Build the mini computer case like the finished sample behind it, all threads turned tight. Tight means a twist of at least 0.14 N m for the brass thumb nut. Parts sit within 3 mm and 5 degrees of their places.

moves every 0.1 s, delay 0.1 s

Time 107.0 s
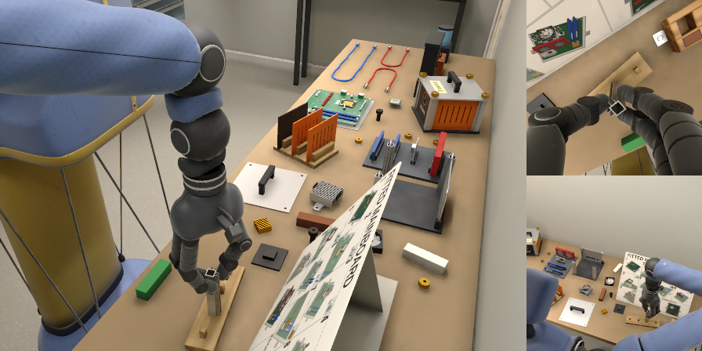C535 R481638381501600499414500449007t500483677i515512679m485514679e402513319

R500498502t500512495i500492496m500492496
R500494502m500492497
R499488502t500510496
R499479501e491491501
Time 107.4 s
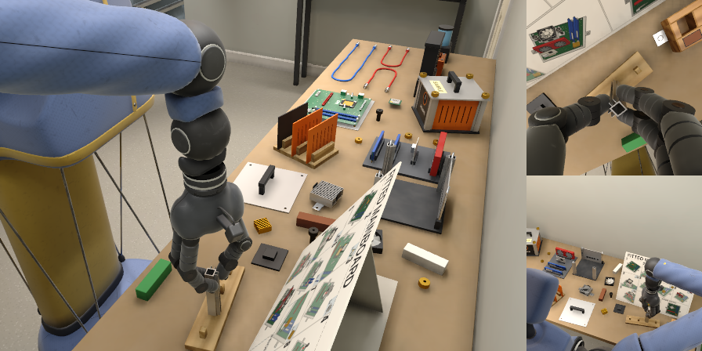C535 R481638381501600499414500449005t500485676i515511677m485513677e402513319

R500473502e491487503
R506472505500498500500e498487505
R514475509500495500500e508487507
R524474513500491500500
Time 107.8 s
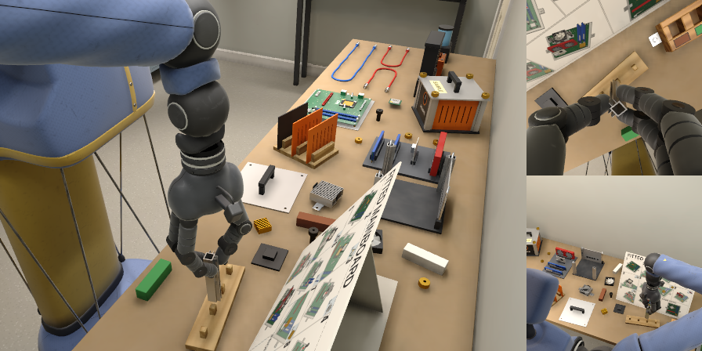C535 R482628382501600499415501448005t500485676i515511677m485513677e400508321

R531473516500489500500
R538470521499486500500
R545467524499484500500e539474524
R549464526500483500500e540473528
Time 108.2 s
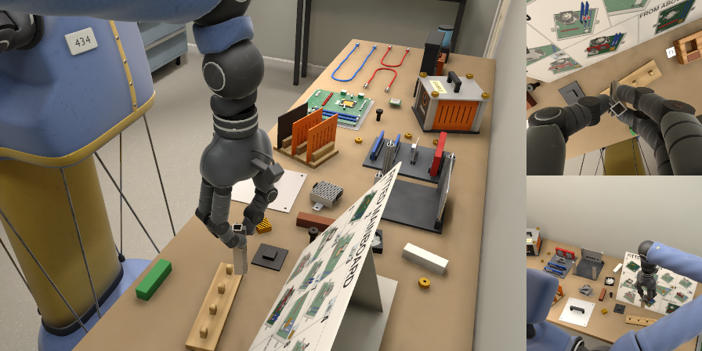C535 R495617388501600499424500435005t500485676i515511677m485513677e411499327

R548463526500483500500e537476528
R547463525500483500500e535478529
R548463526500483500500e535478532
R548464526500483500500e534479533
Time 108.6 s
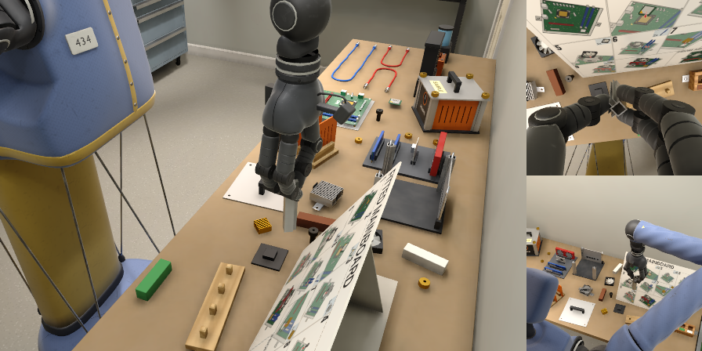C535 R515602398500600499443499418005t500485676i515511677m485513677e428487340

R548465526500483499500e533481534
R548469526500483499500e534483536
R547475525500483500500
R548485525500483499500
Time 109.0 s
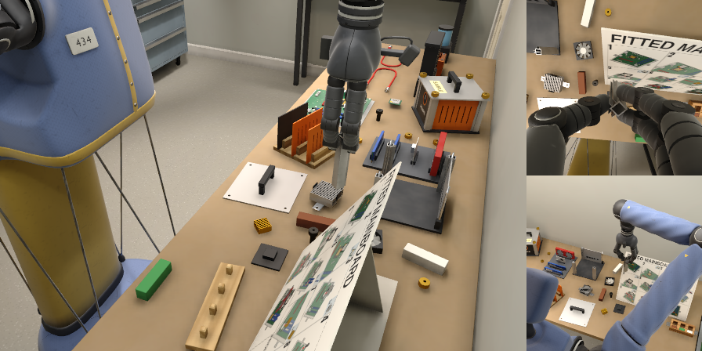C535 R536588409500600499465499406005t500485676i515511677m485513677e443478357

R548496525500483499500
R547508525499483499500
R547515525499483499500
R548520526500482499500
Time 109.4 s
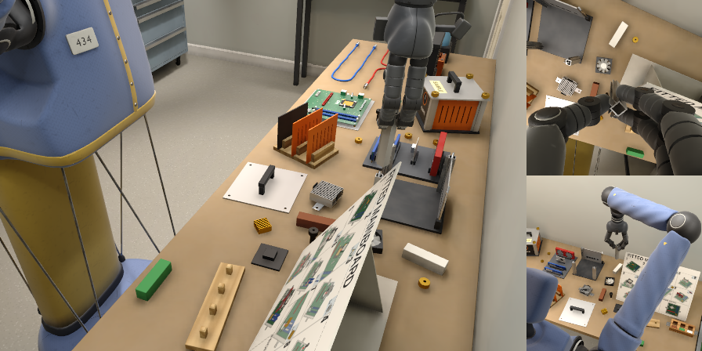C535 R557586419500600499490499400005t500485676i515511677m485513677e459476373

R548521525500483499500
R548521525500483499500e540517543
R547521524499483499500
R542520522499485499500
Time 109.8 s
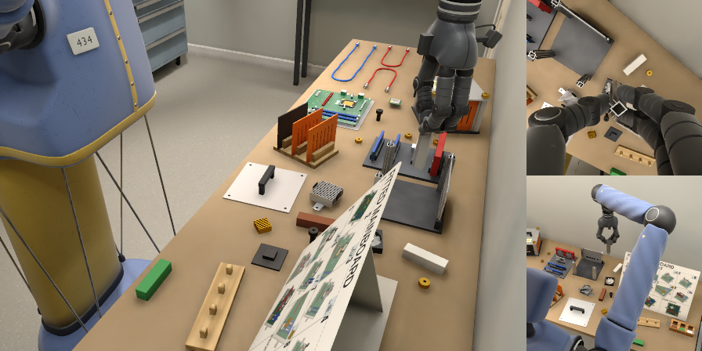C535 R578595430499600500516500401005t500485676i515511677m485513677e476482391

R534518518500488498500
R524517513500491498500
R517516508500494499500
R509513505500497499500
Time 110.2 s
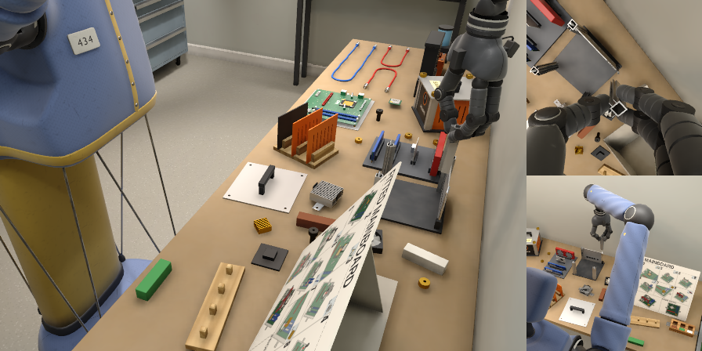C535 R593603438500600499534499406005t500485676i515511677m485513677e488489406

R502510502
R499505501
R499502501
R499500501
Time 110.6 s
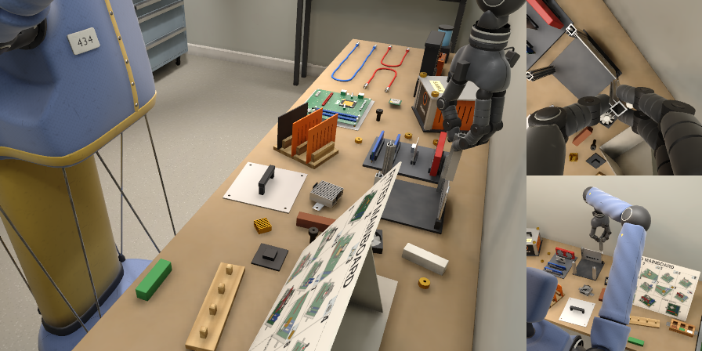C535 R596608439500600499537499407005t500485676i515511677m485513677e490492407

R499500501
hold
hold
hold
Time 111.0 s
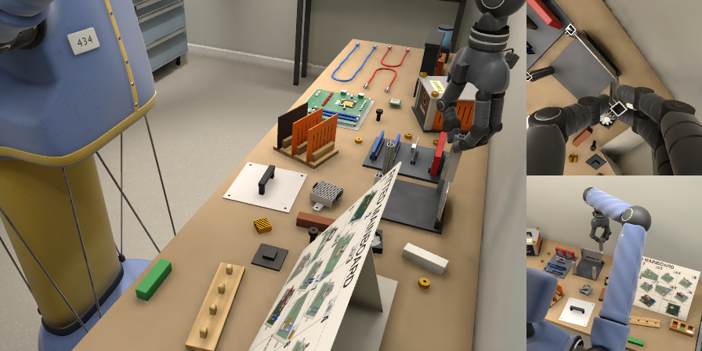C535 R596608439501600499537499407005t500485676i515511677m485513677e490493407

hold
hold
R498499501
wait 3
R501502500499499500500
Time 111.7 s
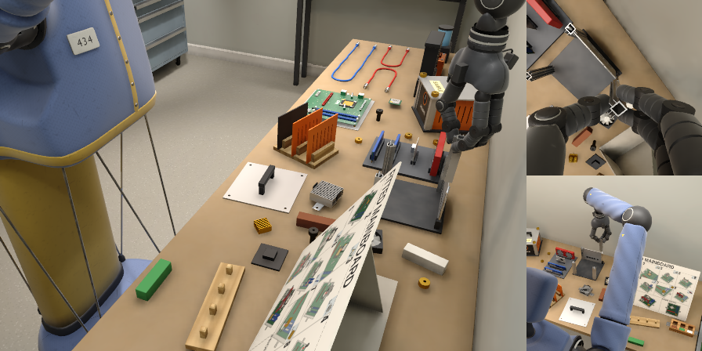C535 R596608438501600499537499407005t500485676i515511677m485513677e490492406

R502505498
R501508499499500499500
R499508500
R499508501
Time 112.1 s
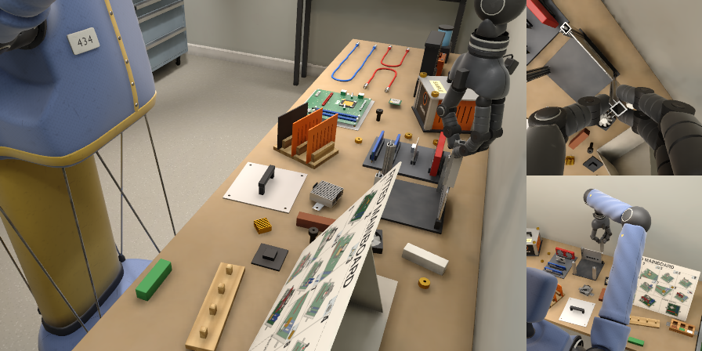C535 R596611438501600498537498407005t500485676i515511677m485513677e491494407

R499508501
R499509502
R499509501
R500505501
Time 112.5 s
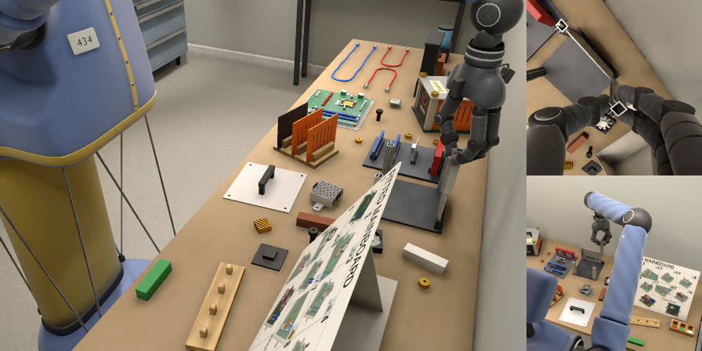C535 R596616438501600498537498407005t500485676i515511677m485513677e492496406

hold
hold
hold
R499509502
R499520502
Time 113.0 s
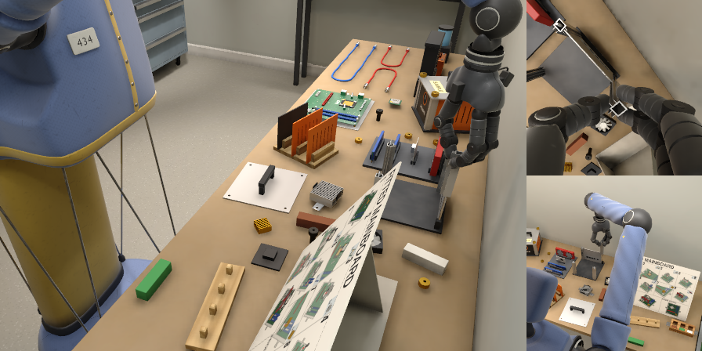C535 R596617437502600498537498407005t500485676i515511677m485513677e492497405

R499530501
R500533501
R499529502
R499523503
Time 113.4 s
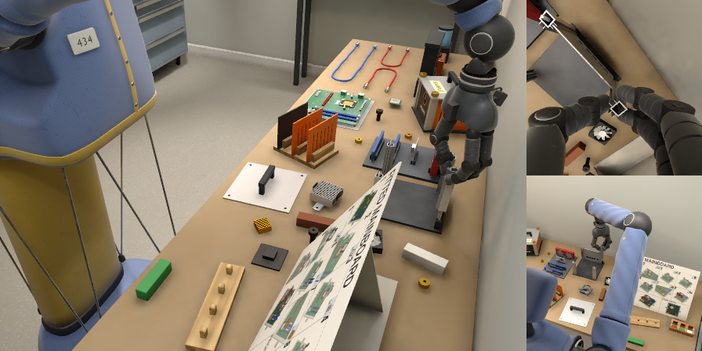C535 R596628437501600498537498407005t500485676i515511677m485513677e495503404

R499517502
R499515501
R500511501
R500508501
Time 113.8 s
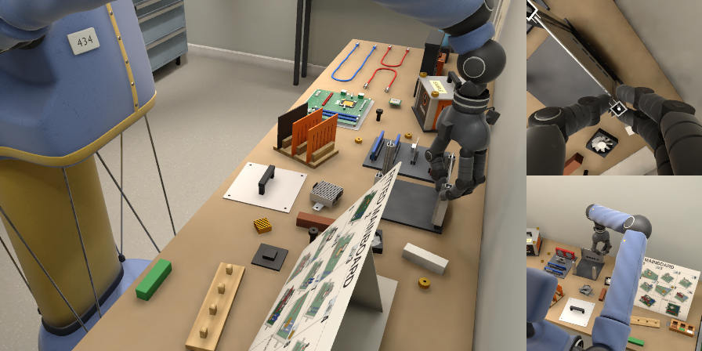C535 R596637438501600498537498407005t500485676i515511677m485513677e497509403

R499504501499500499500
R499501501
hold
hold
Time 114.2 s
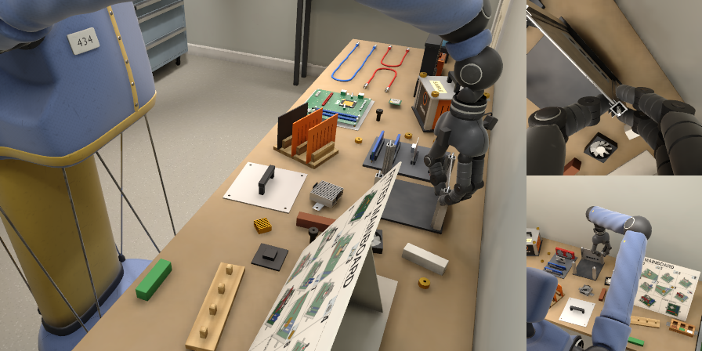C535 R596640438502600498538497407005t500485676i515511677m485513677e497510403

Rt500508497i500495499m500494498
Rt500503499i500498499m500498499
Rt500499500i500501500m500501500
Rt500498500i500502500m500502500
Rt500497500i500503500m500503500
Rt500496500i500504500m500504500
